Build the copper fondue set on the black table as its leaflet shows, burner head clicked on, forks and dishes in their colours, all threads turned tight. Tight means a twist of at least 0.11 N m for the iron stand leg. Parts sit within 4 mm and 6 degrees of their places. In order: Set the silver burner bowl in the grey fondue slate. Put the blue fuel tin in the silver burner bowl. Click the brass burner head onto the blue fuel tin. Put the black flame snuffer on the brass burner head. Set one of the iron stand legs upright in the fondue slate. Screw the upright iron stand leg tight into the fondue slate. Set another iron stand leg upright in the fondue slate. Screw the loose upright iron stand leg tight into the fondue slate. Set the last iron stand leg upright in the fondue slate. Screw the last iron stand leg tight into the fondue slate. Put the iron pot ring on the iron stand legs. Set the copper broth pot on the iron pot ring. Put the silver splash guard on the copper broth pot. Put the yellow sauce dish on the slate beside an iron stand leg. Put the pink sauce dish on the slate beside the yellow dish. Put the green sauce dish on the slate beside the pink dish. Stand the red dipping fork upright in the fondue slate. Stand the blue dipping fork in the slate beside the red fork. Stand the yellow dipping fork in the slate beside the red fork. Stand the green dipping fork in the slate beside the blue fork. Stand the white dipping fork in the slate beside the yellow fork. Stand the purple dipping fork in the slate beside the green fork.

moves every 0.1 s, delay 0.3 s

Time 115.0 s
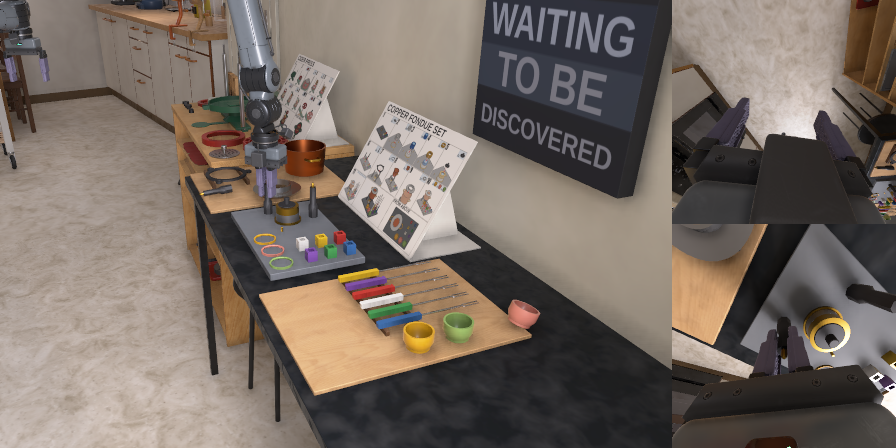C524 R459641607500600500582500443015e443497611 L254596742500600500600500503094e246542655

R500500500500555500500
R500500500500555500500
R500500500500555500500
R500500500500554500500
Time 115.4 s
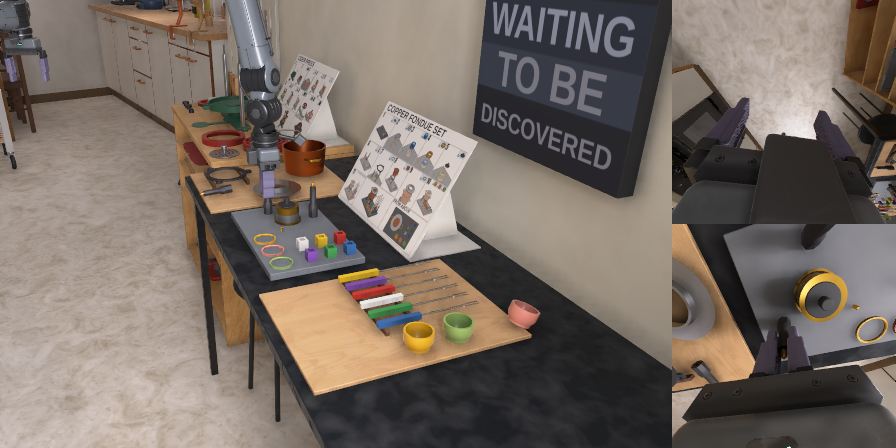C524 R459641607500600500512500401015e443497609 L254596742500600500600500503094e246542655

R500500500500555500500e500500500
R500500500500555500500
R500500500500555500500
R500500500500555500500
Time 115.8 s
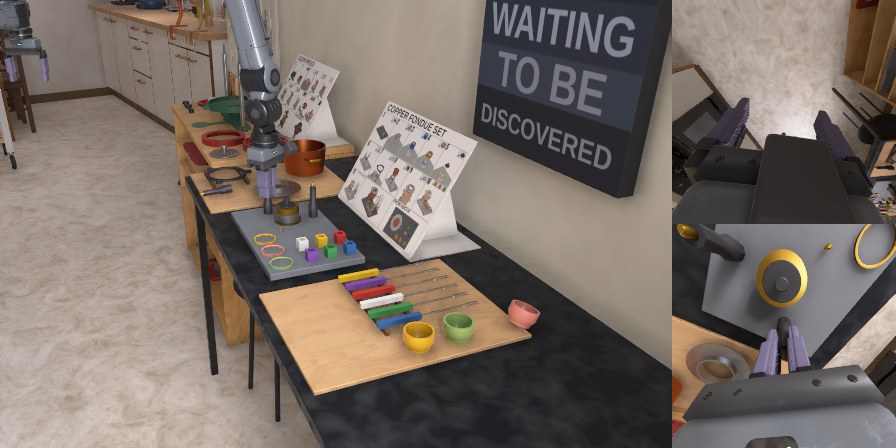C524 R459641607500600500434500425015e442497608 L254596742500600500600500503094e246542655

R500501500500555500500
R500501500500555500500
R500501500500555500500
R500501500500554500500
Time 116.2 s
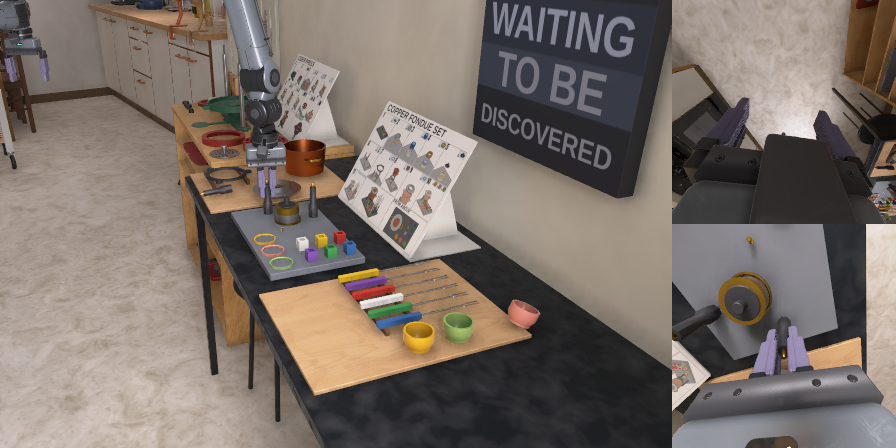C524 R459641607500600500400500499015e441498606 L254596742500600500600500503094e246542655

R500501500500554500500
R500501500500555500500
R500501500500555500500
R500501500500553500500e500501500
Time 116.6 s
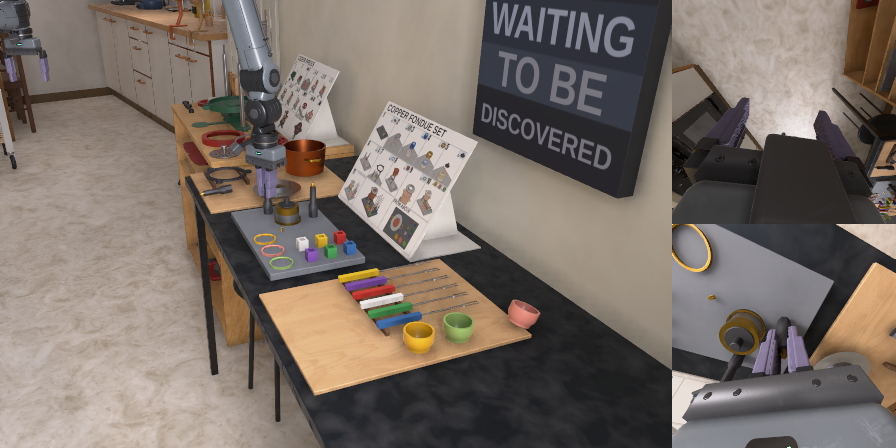C524 R459641607500600500432500574015e440498605 L254596742500600500600500503094e246542655

R500501500500536500500
R500501500500514500500
hold
hold
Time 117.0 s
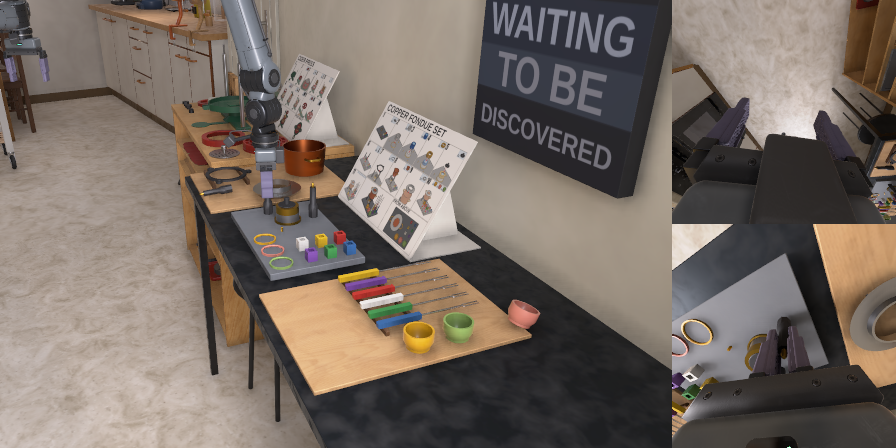C524 R459642607500600500498500600015e440498604 L254596742500600500600500503094e245542655

hold
R500501500500500500510
R500501500500500500509
hold
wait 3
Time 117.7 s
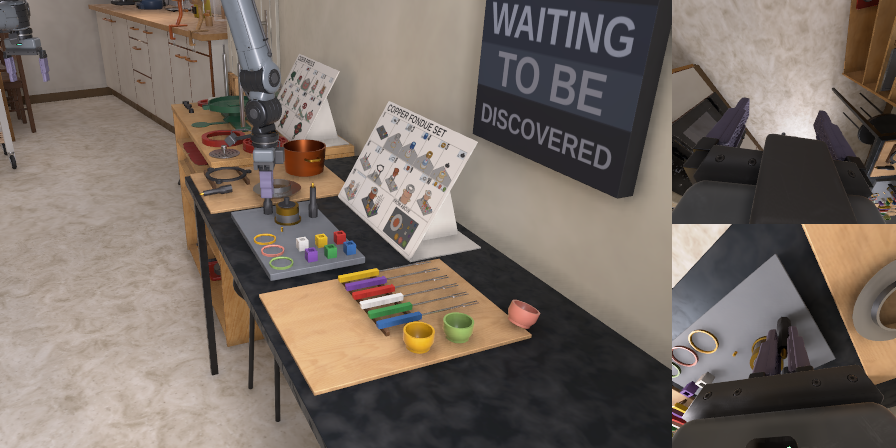C524 R459642607500600500501500600021e440498604 L254596742500600500600500503094e245542655

R500499500500490500500
R500499500500468500500
R500500500500451500500
R500500500500444500500
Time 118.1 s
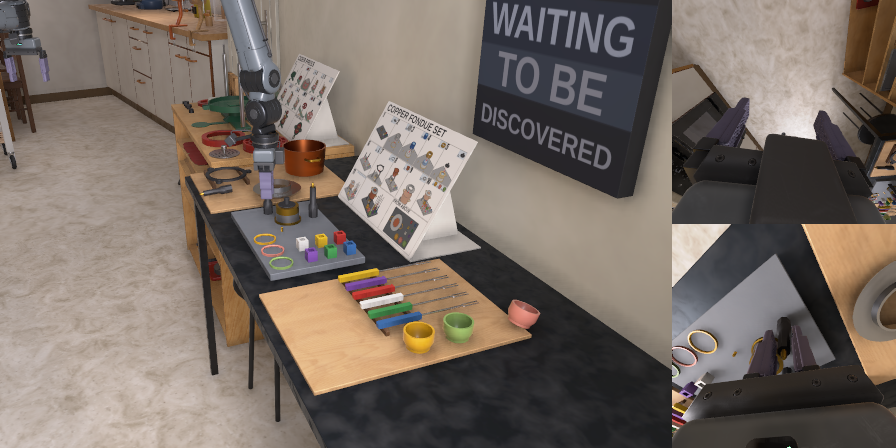C524 R459642607500600500495500600024e440498604 L254596742500600500600500503094e245542655

R500500500500443500500
R500500500500443500500
R500500500500443500500
R500500500500443500500
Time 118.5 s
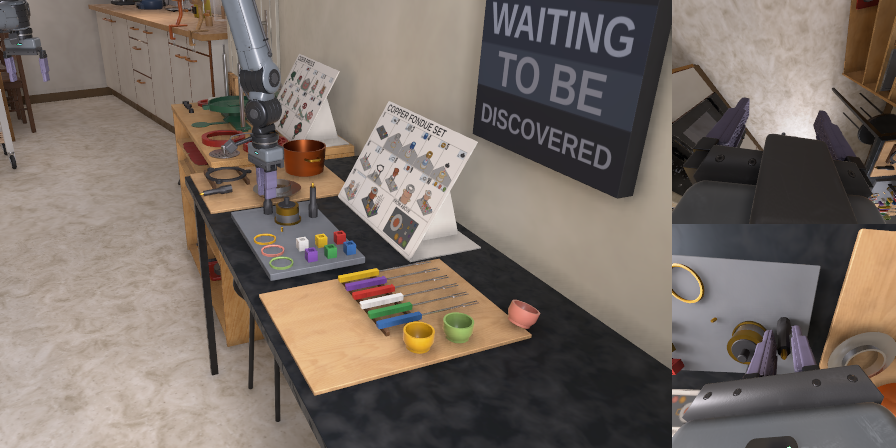C524 R459642607500600500424500565024e441498605 L254596742500600500600500503094e245542655

R500500500500443500500
R500500500500444500500e503499506
R500500500500444500500
R500500501500443500500
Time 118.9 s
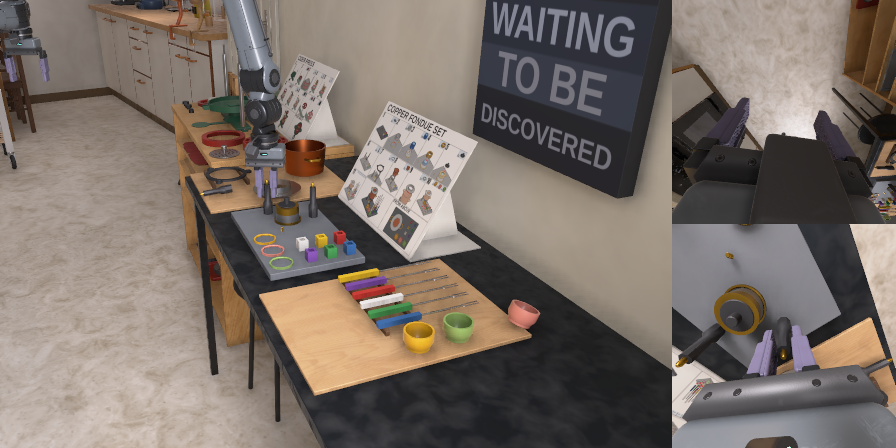C524 R459642607500600500401500484024e441498606 L254596742500600500600500503094e245542655

R500500499500443500500
R500500499500443500500
R500500500500443500500
R500500501500443500500
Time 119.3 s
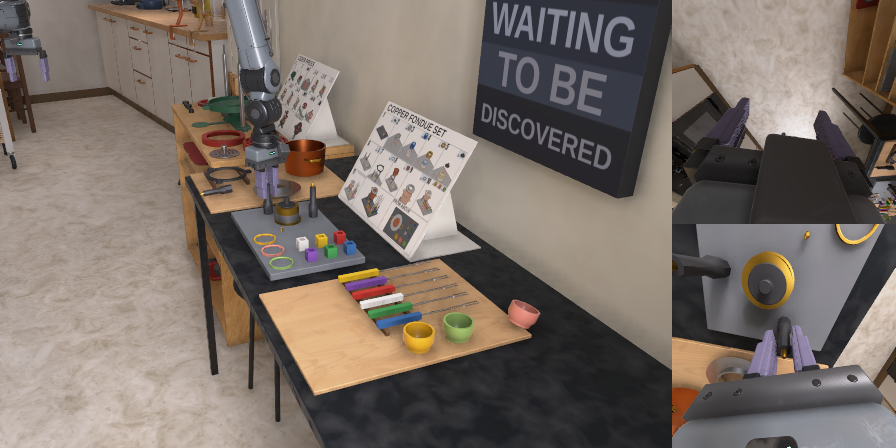C524 R459642607500600500449500414024e442498608 L254596742500600500600500503094e245542655

R500500500500443500500
R500500500500443500500
R500500500500452500484
R500500500501475500500e502500505
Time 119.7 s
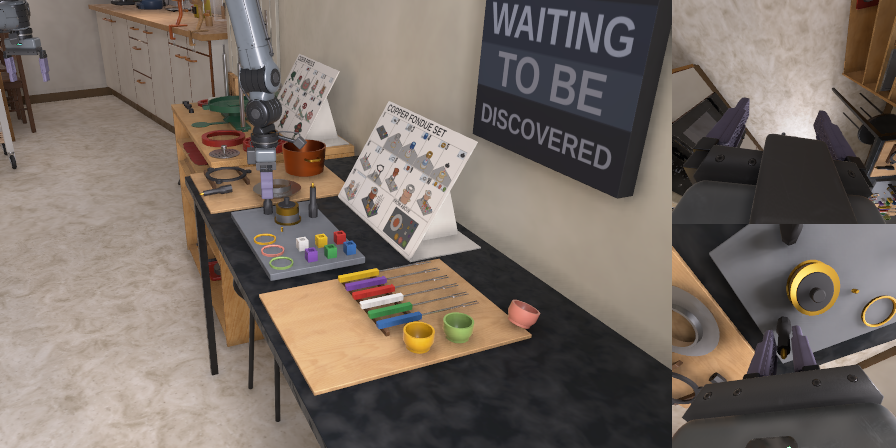C524 R459642607500600500533500406024e443497609 L254596742500600500600500503094e245542655

R500500500501493500500
hold
hold
hold
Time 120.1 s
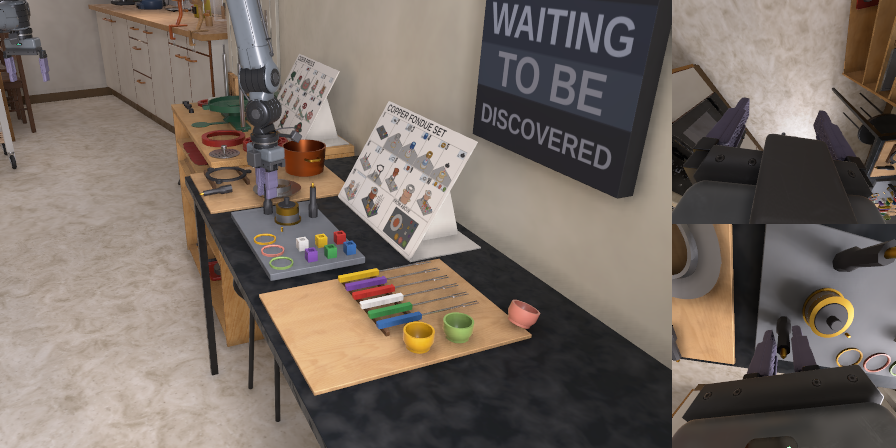C524 R459642607500600500570500429019e443497611 L254596742500600500600500503094e245542655

R500501499499509500500
R500501500499531500500
R500501500500550500500
R500501499500557500500
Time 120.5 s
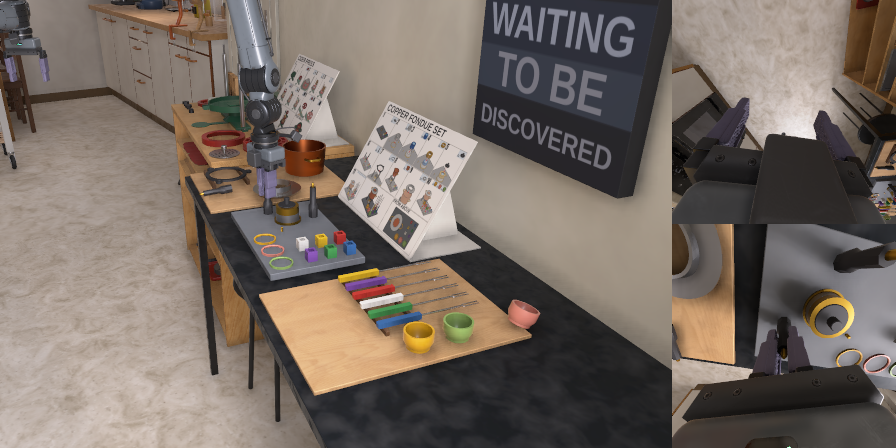C524 R459642607500600500567500425016e443497611 L254596742500600500600500503094e245542655

R500501500500557500500
R500501500500557500500
R500501500500558500500
R500501500500558500500
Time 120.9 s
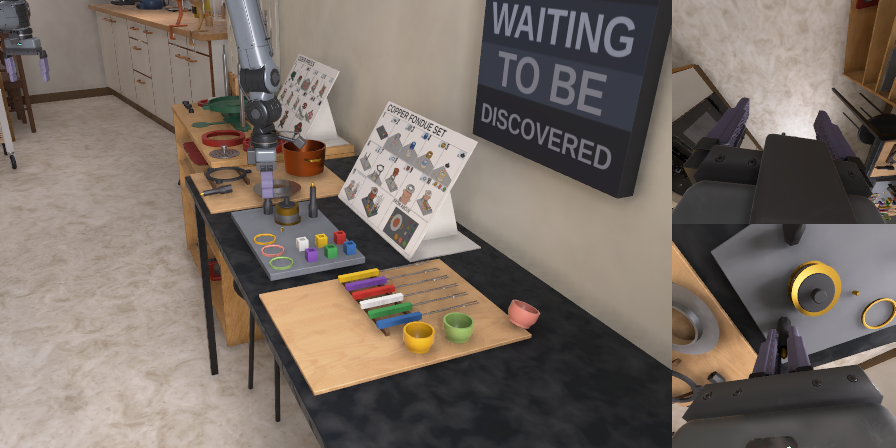C524 R459642607500600500492500400016e442497609 L254596742500600500600500503094e246542655

R500501500500558500500
R500501500500558500500
R500501500500557500500
R500501500500557500500e499500499
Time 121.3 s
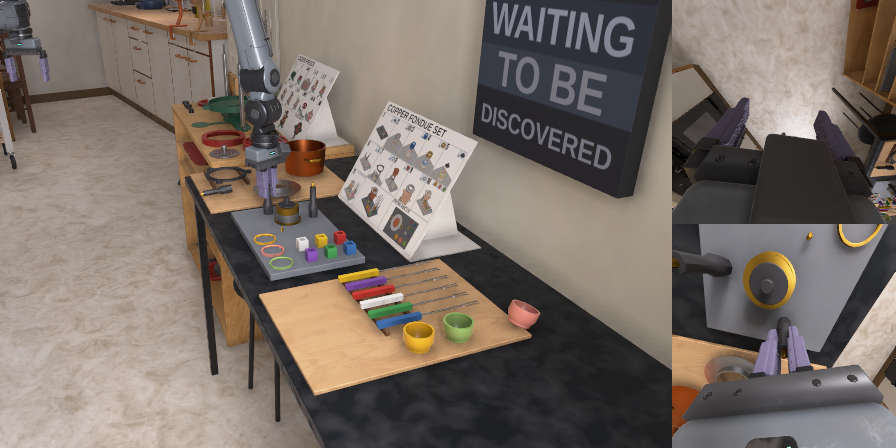C524 R459642607500600500418500442016e442498607 L254596742500600500600500503094e246542655

R500501500500557500500
R500501500500558500500
R500501500500558500500
R500501500500557500500
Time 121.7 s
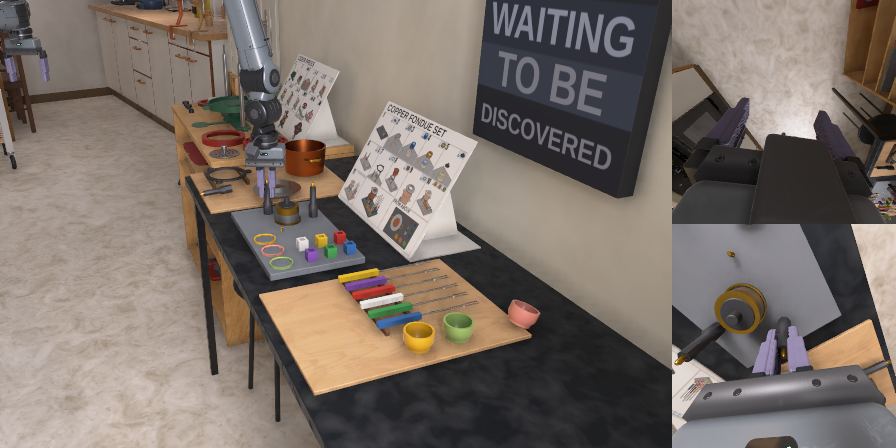C524 R459642607500600500403500525016e441498606 L254596742500600500600500503094e245542655

R500501500500557500500
R500501500500557500500
R500501500500548500500
R500501500500526500500
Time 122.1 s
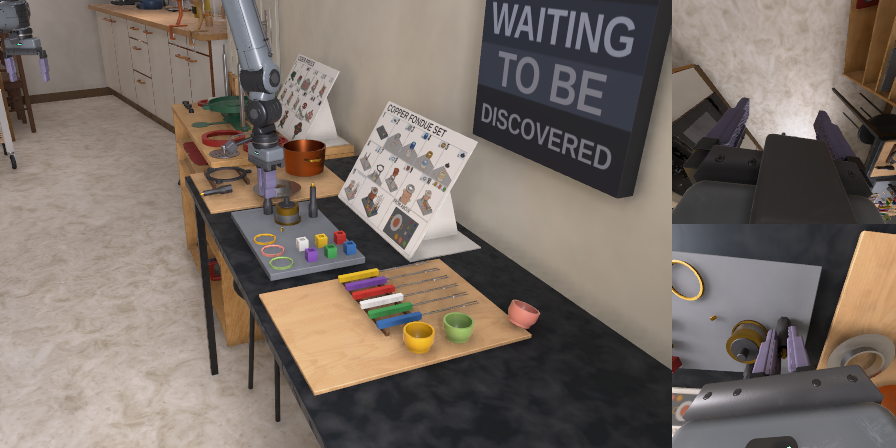C524 R459642607500600500457500590016e440498604 L254596742500600500600500503094e245542655

R500501500500508500500
hold
hold
hold
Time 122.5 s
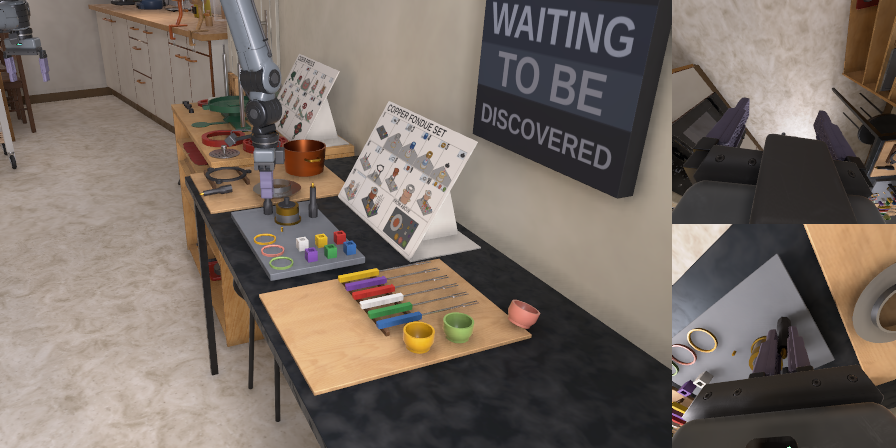C524 R459642607500600500500500600016e439499603 L254596742500600500600500503094e245542655

R500501500500500500510
R500501500500500500509
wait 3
R500500500
R500500500500491500500
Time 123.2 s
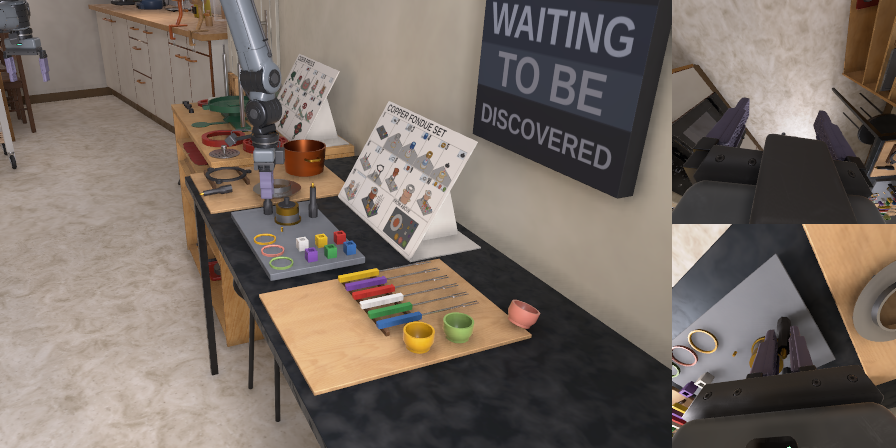C524 R459642607500600500501500600025e439499603 L254596742500600500600500503094e245542655

R500500500500470500500e503498505
R500500500500452500500
R501499501500446500500
R500500499500445500500
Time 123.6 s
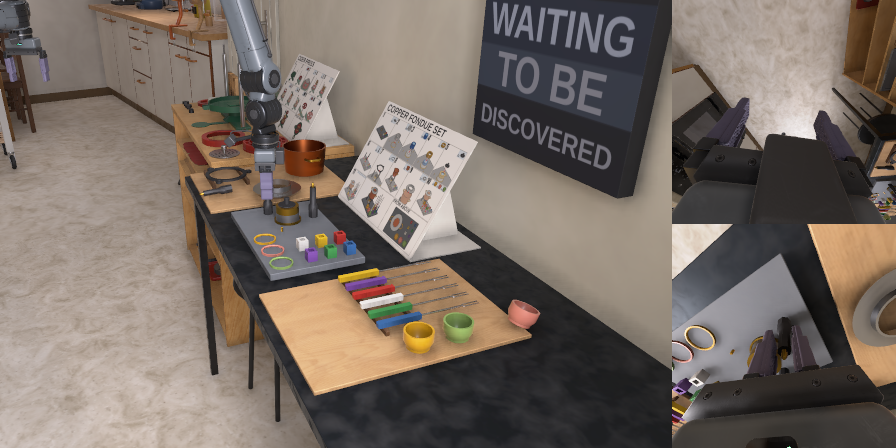C524 R459642607500600500480500598025e440499604 L254596742500600500600500503094e245542655

R500500499500444500500
R500500500500445500500
R500500500500445500500
R500500500500445500500
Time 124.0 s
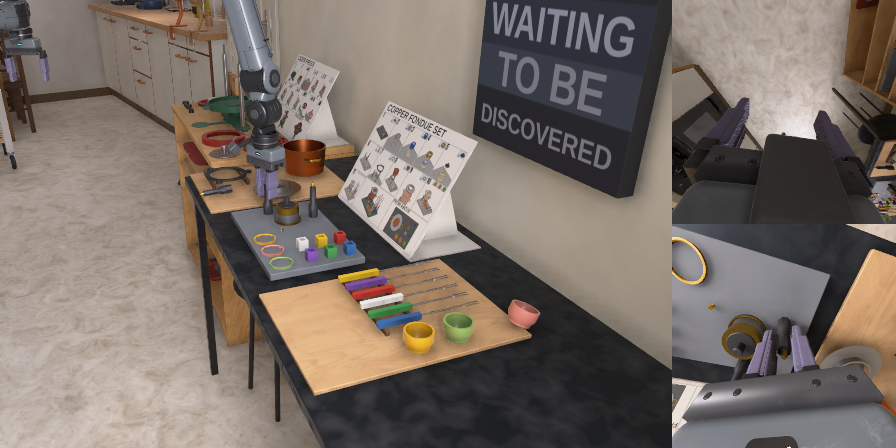C524 R459642607500600500413500550025e441498606 L254596742500600500600500503094e245542655

R500500500500445500500
R500500501500445500500
R500500500500445500500
R500500500500445500500e503499506
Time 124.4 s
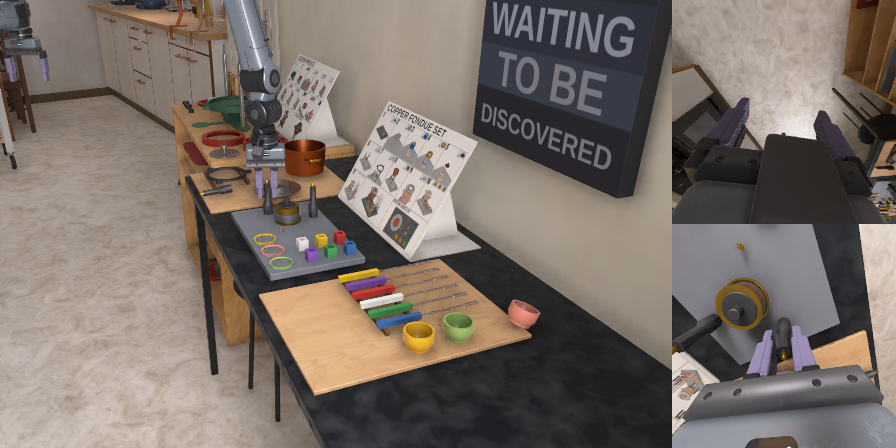C524 R459642607500600500405500469025e441498607 L254596742500600500600500503094e245542655

R500500500500445500500
R500500501501445500500
R499500499500445500500
R500500499500445500500
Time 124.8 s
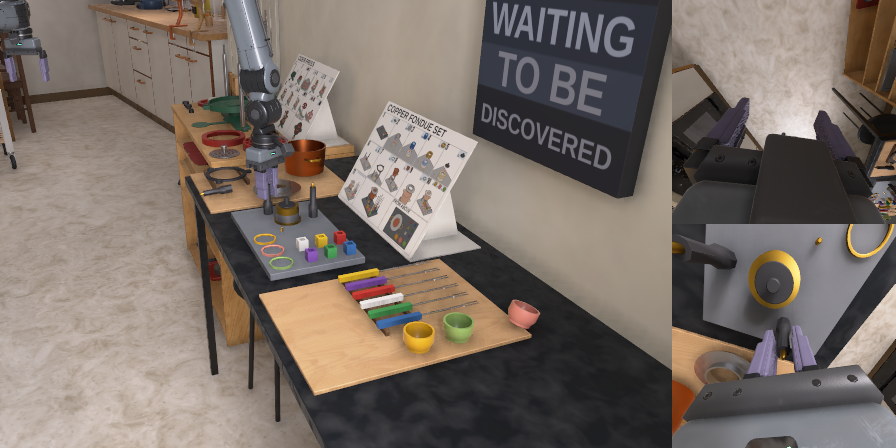C524 R459642607500600500460500408025e442498609 L254596742500600500600500503094e245542655

R500500501500445500500
R500500500500445500500
R500500500500445500500
R500500500500444500500
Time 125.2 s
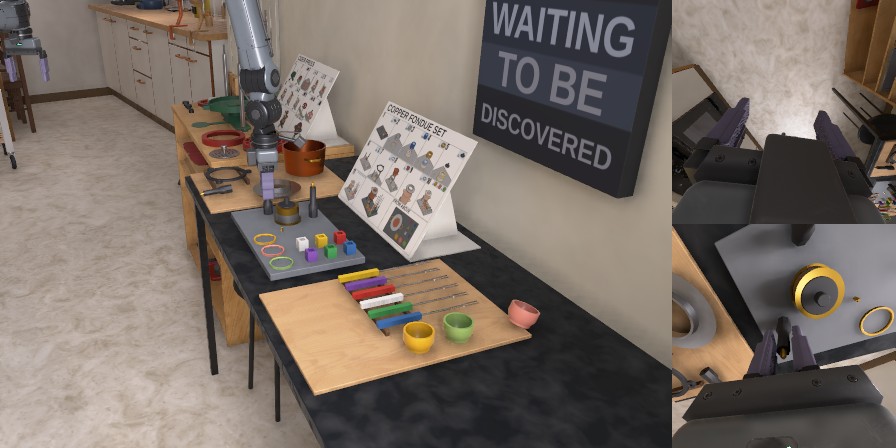C524 R459642607500600500542500409025e443498610 L254596742500600500600500503094e245542655

R499500500500445500500e503500507
R500500500500445500500
R500500501500445500500
R500500499500445500500
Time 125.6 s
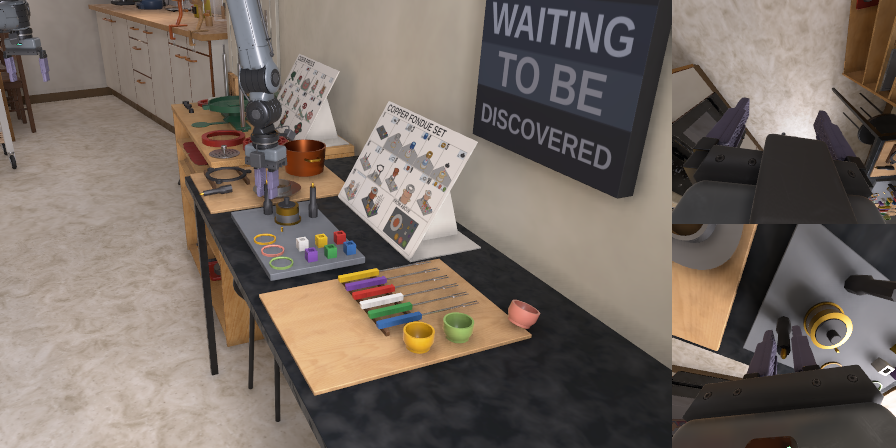C524 R459642607500600500596500472025e444498612 L254596742500600500600500503094e245542655

R500500500500445500500
R500500500500454500484
R500500500500475500500
hold
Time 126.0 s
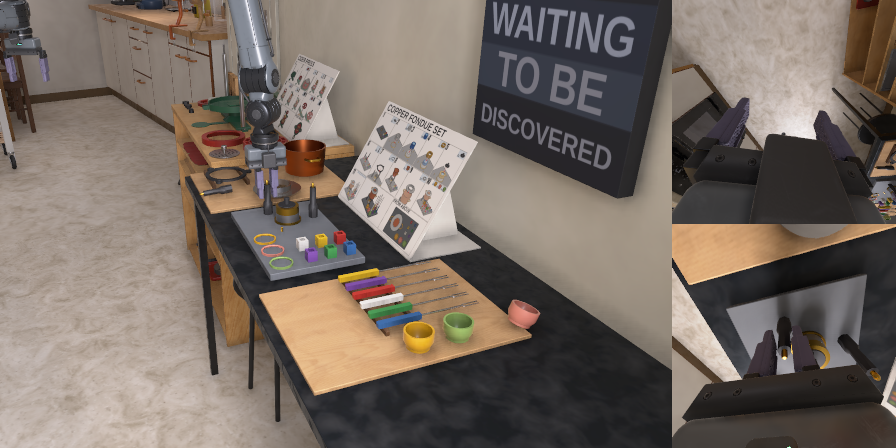C524 R459642607500600500585500553025e444498614 L254596742500600500600500503094e245542655

hold
hold
hold
R499500500500509501500
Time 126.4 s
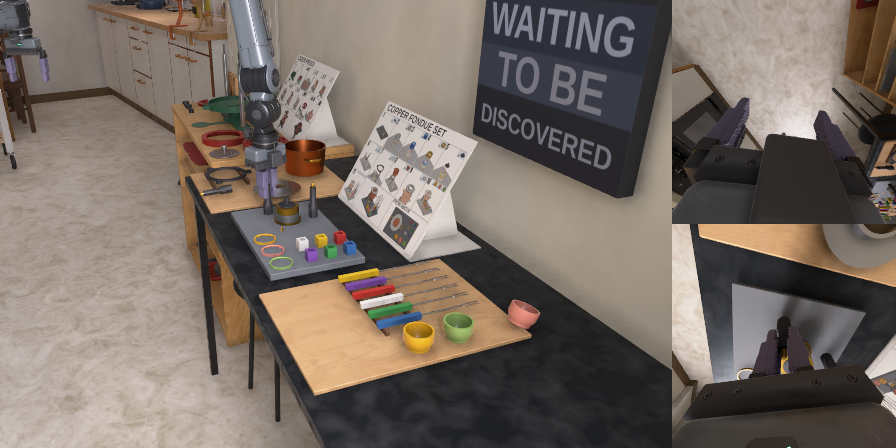C524 R459642607500600500571500571016e445498614 L254596742500600500600500503094e245542655

R499500500500531501500
R499500500500549500500
R499500500500555500500
R499500500500556500500
R500500500500556500500
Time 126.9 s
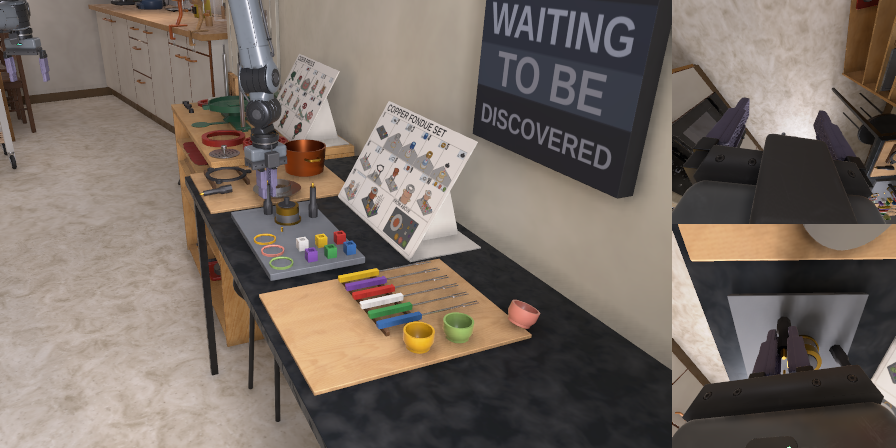C524 R459642607500600500594500535015e444498613 L254596742500600500600500503094e245542655

R500500500500556500500
R500500500500556500500
R500500500500556500500
R500500500500555500500
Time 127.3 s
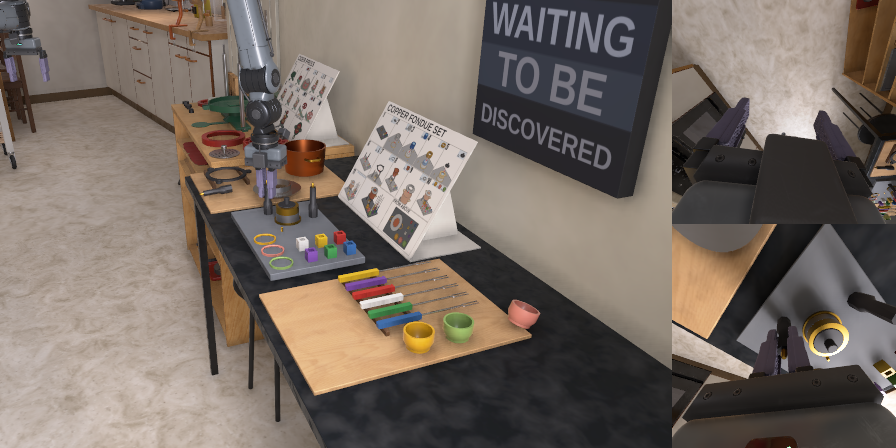C524 R459642607500600500588500452015e443498611 L254596742500600500600500503094e245542655

R500500500500555500500
R500500500500556500500
R500501500500556500500
R500501500500556500500
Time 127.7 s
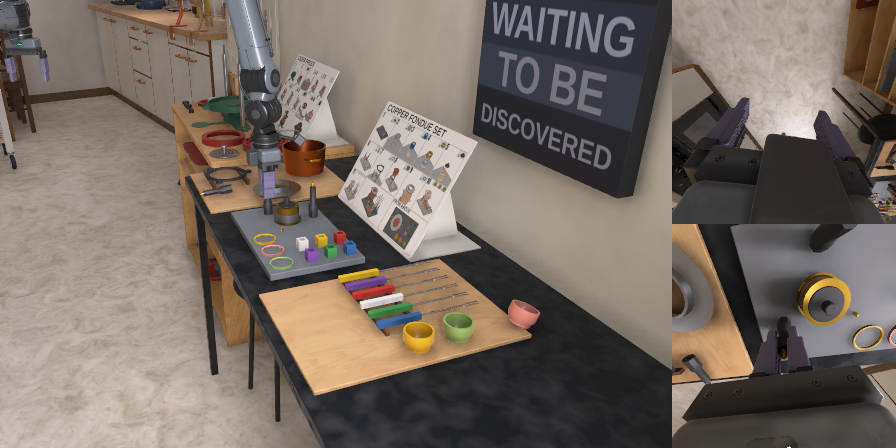C524 R459642607500600500522500402015e442498609 L254596742500600500600500503094e245542655

R500501500500556500500
R500501500500556500500
R500501500500556500500
R500501500500556500500e500500501
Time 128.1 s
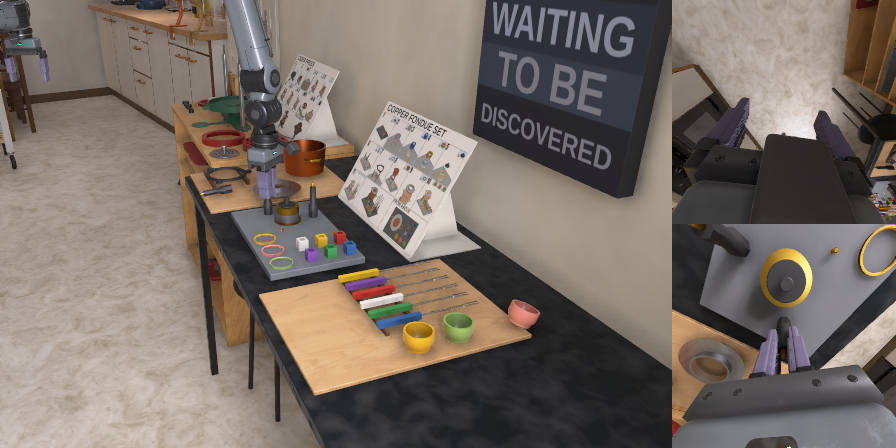C524 R459642607500600500440500420015e441498607 L254596742500600500600500503094e245542655

R500501500500556500500
R500501500500556500500
R500501499500556500500
R500501499500556500500
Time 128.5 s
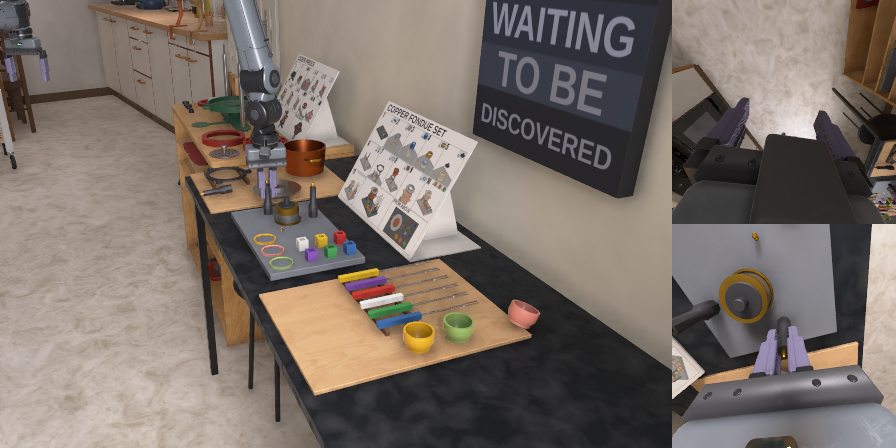C524 R459642607500600500400500493015e441498606 L254596742500600500600500503094e245542655

R500501500500548500500
R500501500499526500500
hold
R500500500500501500500
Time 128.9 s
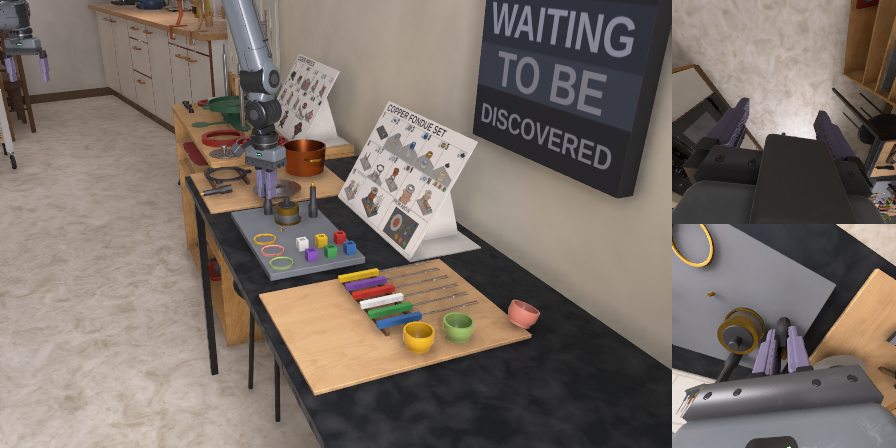C524 R459642607500600500425500567016e440499605 L254596742500600500600500503094e245542655

hold
hold
R500500500500500500513
hold
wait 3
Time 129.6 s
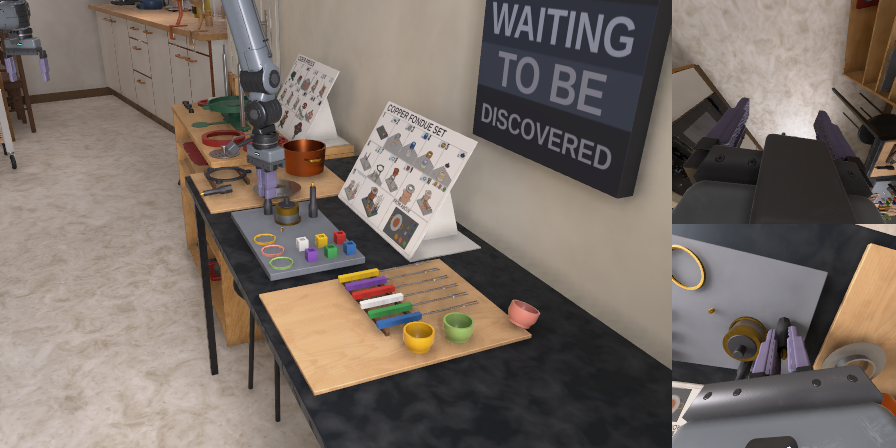C524 R459642607500600500430500571016e440499604 L254596742500600500600500503094e245542655

hold
R500495500
R500482500501501499500
R497470503502503497504
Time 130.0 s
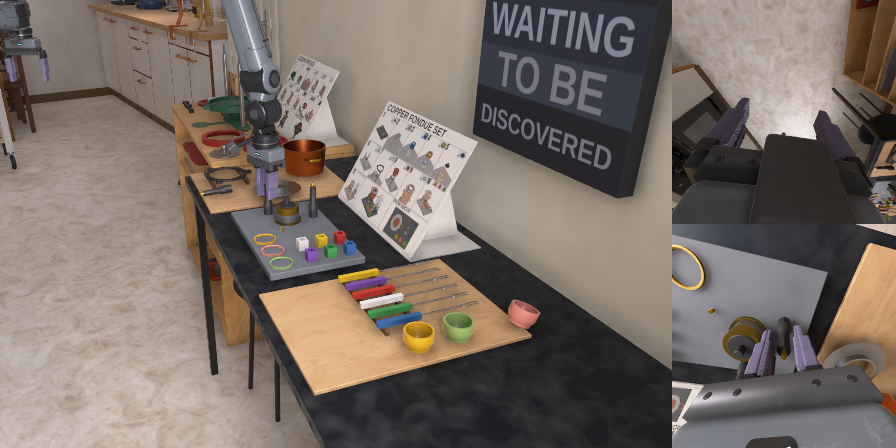C524 R459642607500600500430500571029e440499604 L254596742500600500600500503094e245542655

R488467512503506495500
R476476523505508493500
R464493533506510492500
R456506537507512491500
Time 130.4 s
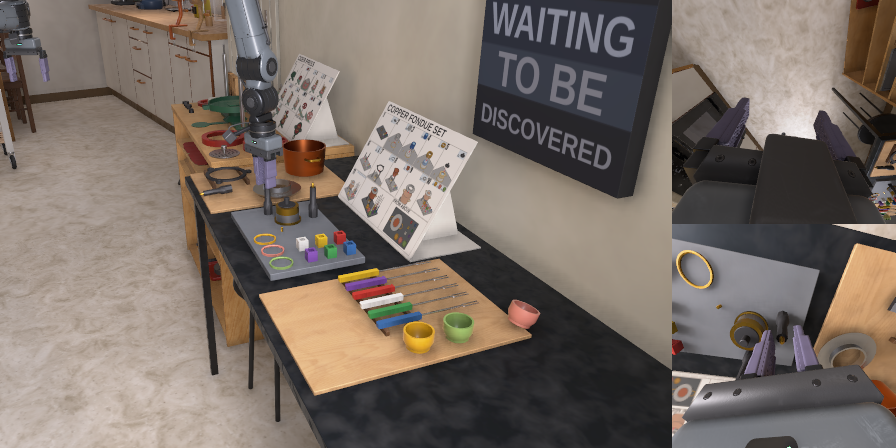C524 R457631609505600502434501575031e443486602 L254596742500600500600500503094e245542655

R454511540507512490500
R455510539506512489500
R456509539506511489500
R458510537506511490500
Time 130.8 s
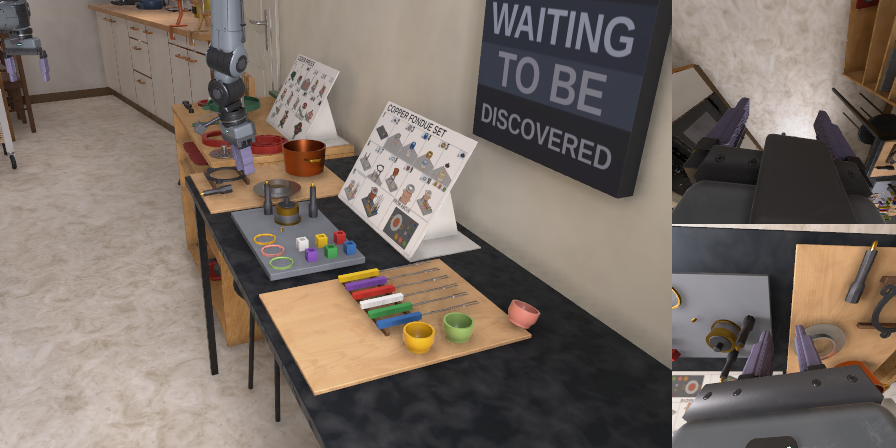C524 R439631625519598510447502585033e441489602 L254596742500600500600500503094e245542655

R461513533506510491500e480548505
R469516527505508492500
R484520515
R496520504
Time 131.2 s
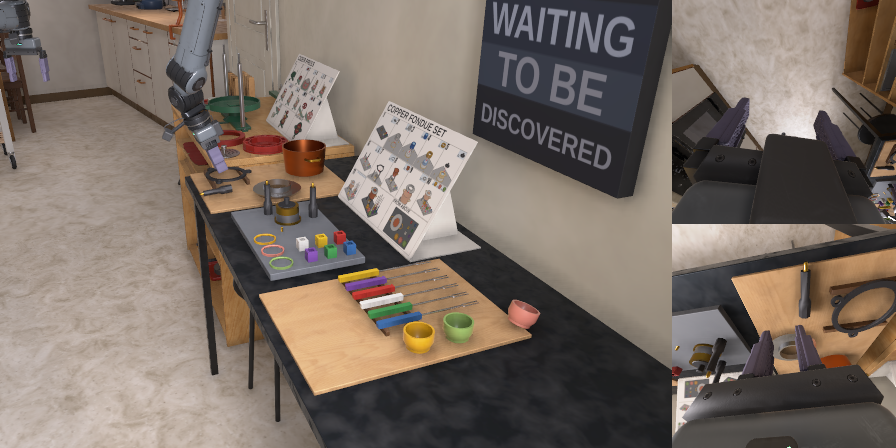C524 R421636641536592513463501593033e434508602 L254596742500600500600500503094e245542655

R502511500
R501503500500501500500
hold
hold
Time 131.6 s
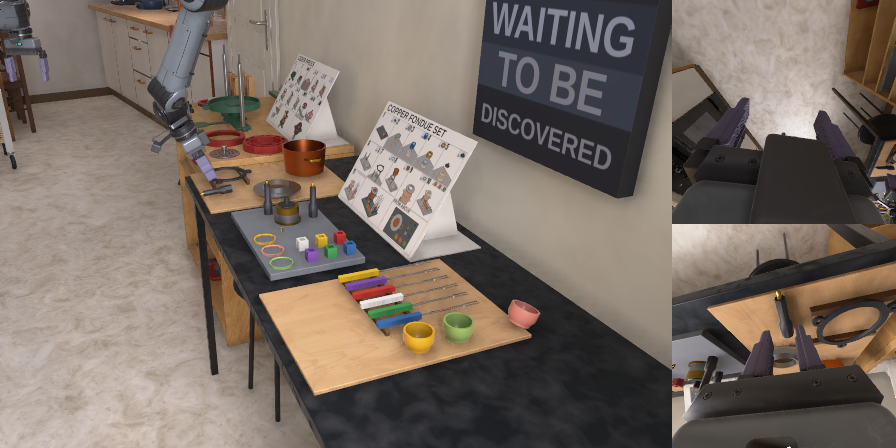C524 R417643645540591514466500594033e429518604 L254596742500600500600500503094e245542655

hold
R500509501500499500500
R500518502
R500520503501499500500
R501517502
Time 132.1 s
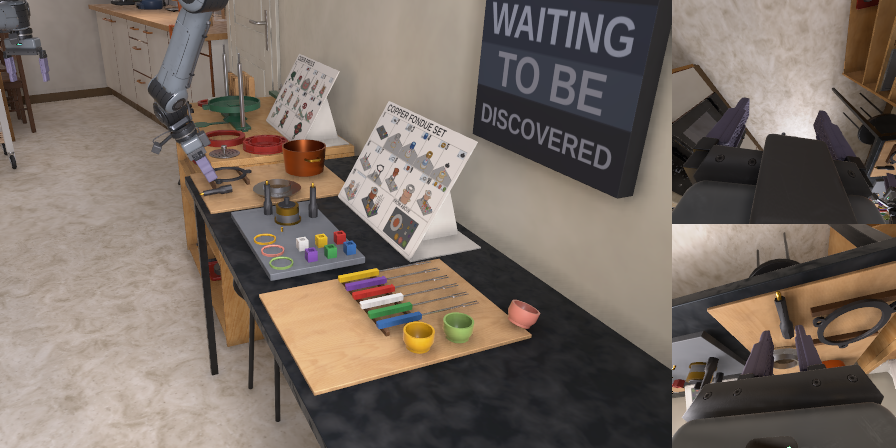C524 R417643645540591514467500594033e428519604 L254596742500600500600500503094e245542655

R502515500
R501514500500500500476
R500508500
R500502500
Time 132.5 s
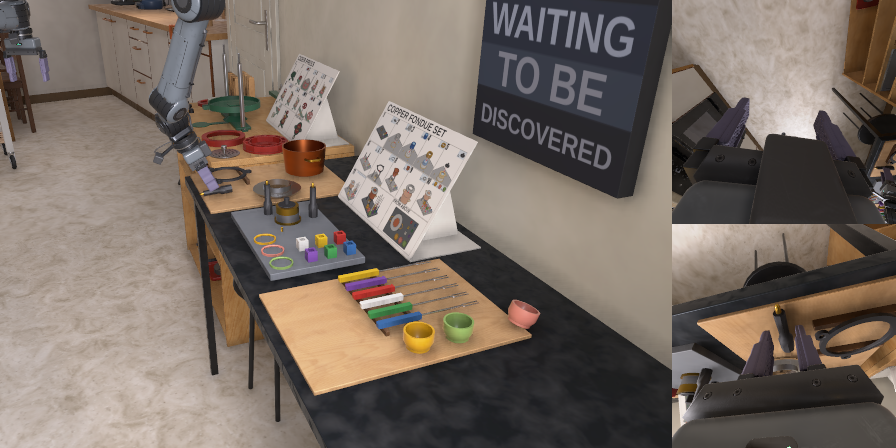C524 R417652646540590515466500594033e424525606 L254596742500600500600500503094e245542655

hold
hold
hold
hold
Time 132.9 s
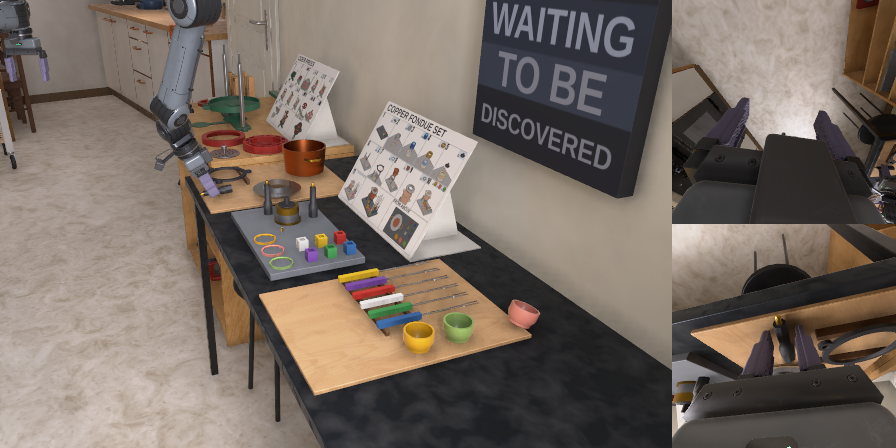C524 R417655646540590515466500594030e423526607 L254596742500600500600500503094e245542655

hold
R499498500499499501500
R499486500498495503500e514484499
R501474498497489505500e524470497
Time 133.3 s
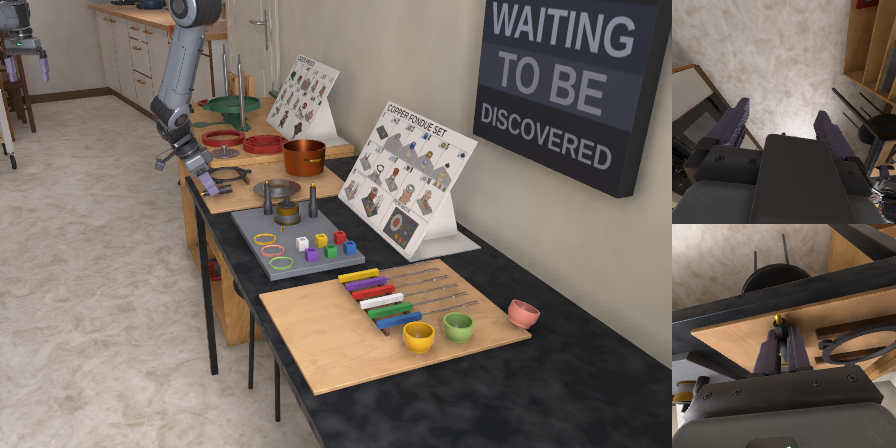C524 R417655646540590515466500594015e423526607 L254596742500600500600500503094e245542655

R508476489493481509500
R512485479488474512500
R515490473486471513500
R517493471485471512500
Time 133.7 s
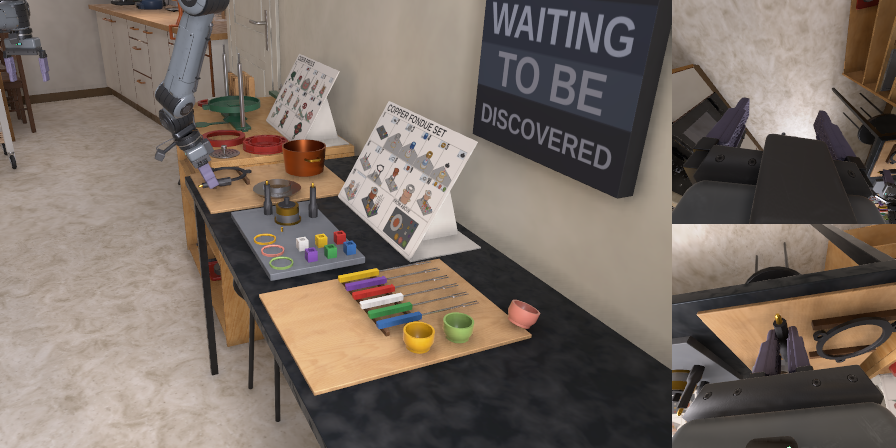C524 R418647644530594515450502587015e432515606 L254596742500600500600500503094e245542655

R517495470484471511500
R518495469483471511500
R519494468482471509500
R521493468481470506500
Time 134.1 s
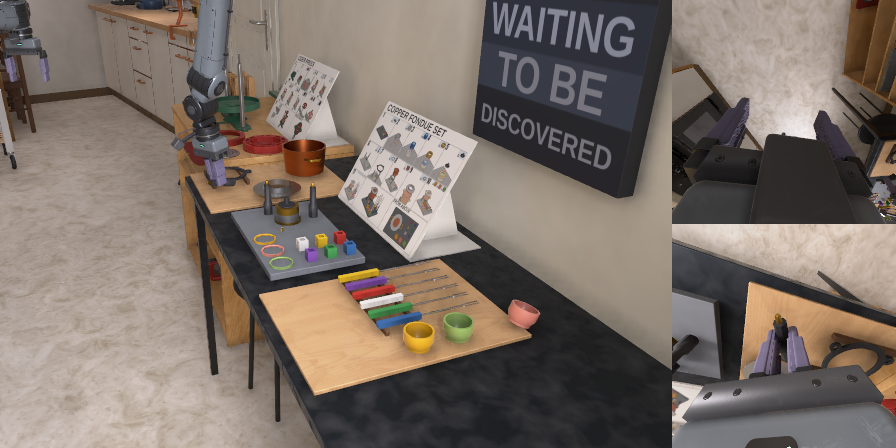C524 R425643631508600501417506555015e439503606 L254596742500600500600500503094e245542655

R521493469481470504500
R522493469481471502500
R524493469480471500500
R524493470480470498500
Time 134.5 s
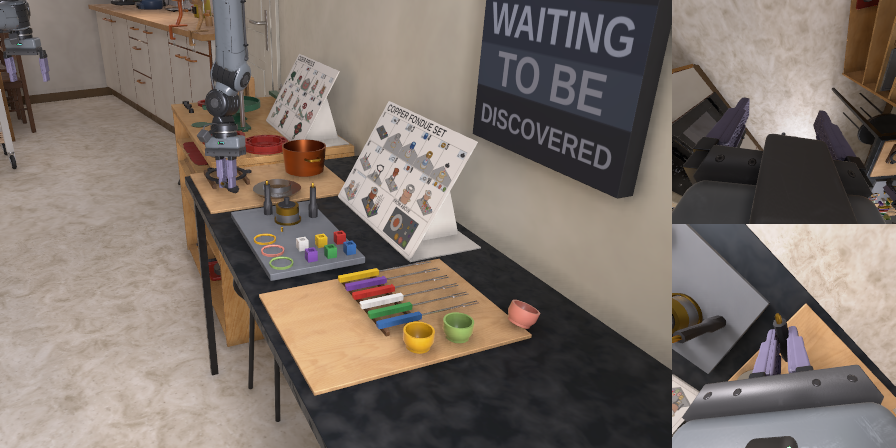C524 R434640618503597476401506512015e441502609 L254596742500600500600500503094e245542655

R525493470481470495500
R526492471482470493500e498510507
R527491472483470491500e498509506
R527491474484470489500
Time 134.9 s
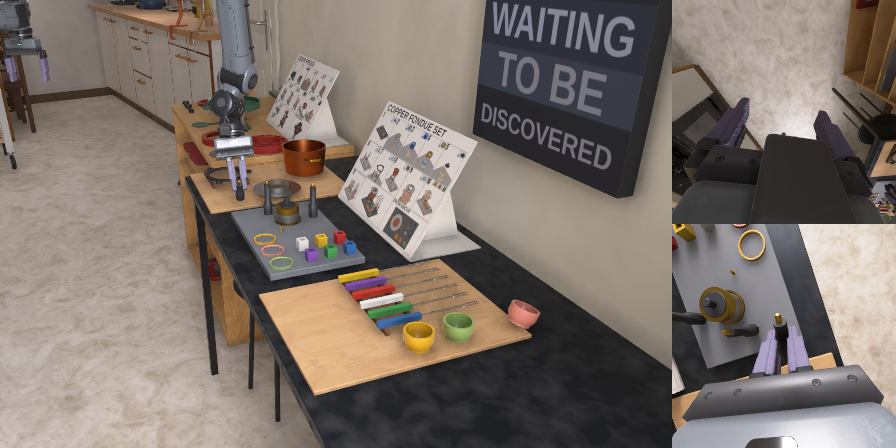C524 R444637604522586454406506466015e441505612 L254596742500600500600500503094e245542655

R526491474486470487500
R526491474487470485500
R526491475488470484500
R525490477489471483500e491525517
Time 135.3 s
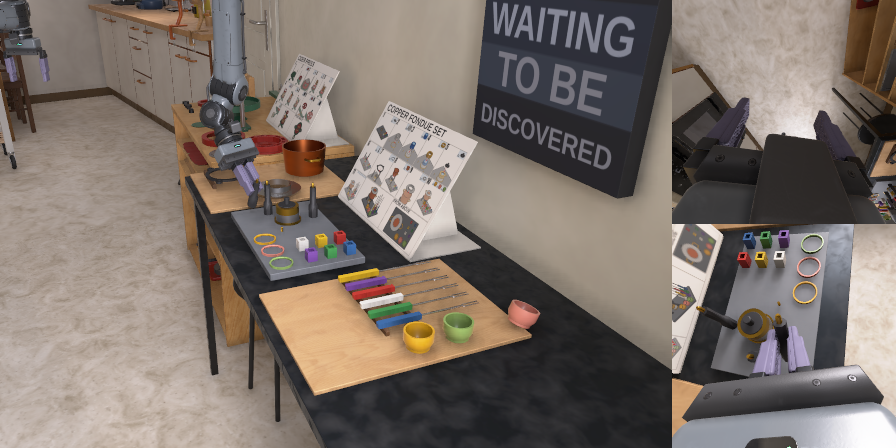C524 R456634593556568453432506427015e440509614 L254596742500600500600500503094e245542655

R525491479490471483500
R523497484491473485500
R513510491494483491500
R504519497498493496500
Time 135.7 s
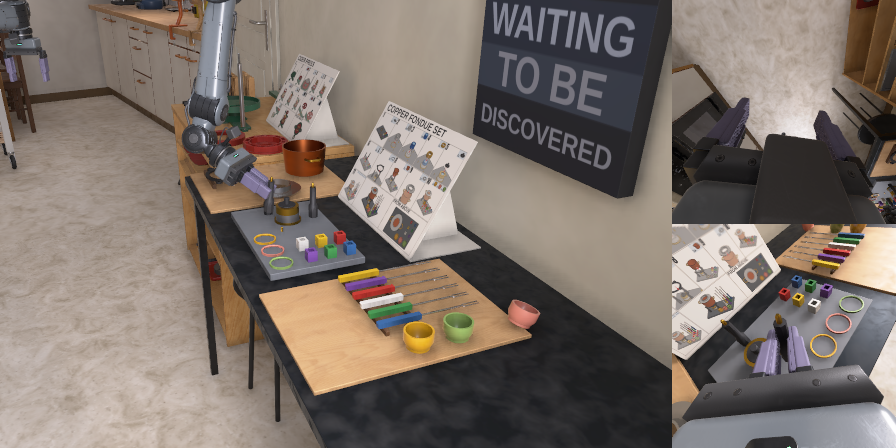C524 R467630582586544475471503404015e435519619 L254596742500600500600500503094e245542655

R501515500
hold
R500500500
hold
